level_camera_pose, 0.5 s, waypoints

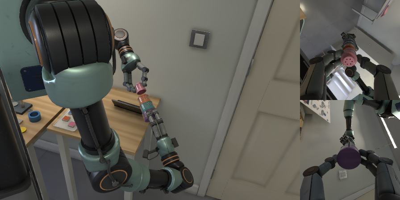R 46 563 678, -42 -44 79, -4 -86 -50, 47, tips 0 -36 145, 12 28 146, -12 28 146. L -3 505 787, 39 45 -81, 66 -74 -9, 28, tips 0 22 144, 12 -23 146, -12 -23 146. Base. Camera 804, 4 58 81, 100 -7 0
R512641420458456579496414450047t500500500i500500500m500500500 L499626447539545419566426491028t500500500i500500500m500500500 B500500500

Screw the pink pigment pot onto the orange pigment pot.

R511641420458456579496414450032t500533489i500473491m500473491 L499626446539545420566426491013t500472486i500524491m500523492
